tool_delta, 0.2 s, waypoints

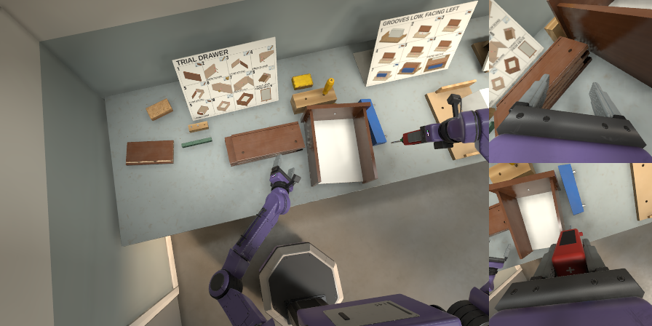R 558 830 292, -1 98 21, 100 0 7, 46. L 158 1106 268, 23 50 84, 65 56 -51, 78. Base. Camera 2008, -1 97 24, 100 1 0

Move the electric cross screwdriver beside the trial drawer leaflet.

R500497498500500500490 L498499499500500500500 B498500538
